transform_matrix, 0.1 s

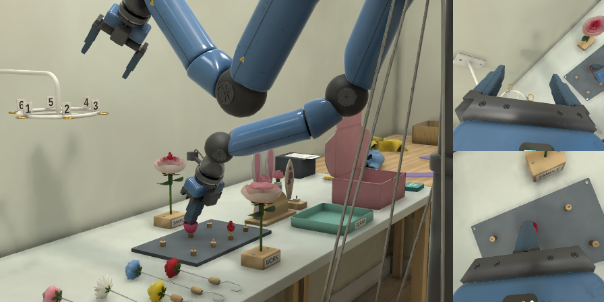R 570 -93 842, 48 -13 -87, -26 -96 0, 0. L 649 118 1245, 68 -14 -72, -67 -52 -53, 94. Base. Camera -385 1310 1296, 51 -84 -16, -86 -52 0
right matrix: 0.838 -0.263 0.479 0.570 -0.227 -0.965 -0.134 -0.093 0.497 0.004 -0.868 0.842; gripper: 0.000
left matrix: 0.301 -0.671 0.677 0.649 -0.846 -0.516 -0.136 0.118 0.441 -0.532 -0.723 1.245; gripper: 0.094
base: 0.000 0.000 0.000

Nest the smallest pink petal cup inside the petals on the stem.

right matrix: 0.837 -0.263 0.480 0.572 -0.227 -0.965 -0.133 -0.092 0.498 0.002 -0.867 0.839; gripper: 0.013
left matrix: 0.301 -0.671 0.677 0.648 -0.846 -0.516 -0.136 0.118 0.441 -0.532 -0.723 1.245
